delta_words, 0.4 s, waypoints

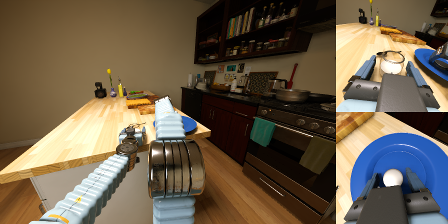R 24 285 639, 20 71 68, 96 0 -28, 76. L -176 280 531, -15 7 99, 99 0 15, 86. Camera 1189, 0 32 95, 100 0 0

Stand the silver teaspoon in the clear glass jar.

R left 16 up 38 near 16 tipnear 3 ccw 8 tipright 7 close 40 L up 12 near 54 tipaway 0
